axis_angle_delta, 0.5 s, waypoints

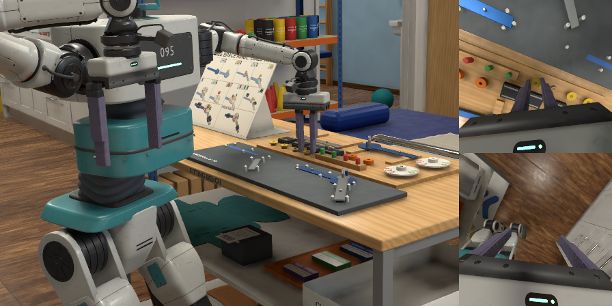R 303 -319 239, 0 0 -100, 0 -100 0, 128. L 202 567 32, 0 0 -100, -99 -11 0, 26. Base. Camera 1107 -1222 522, -53 81 -24, 84 54 -4

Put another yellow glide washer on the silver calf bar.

left position: 1.6 -1.7 4.5; gripper: 0.0
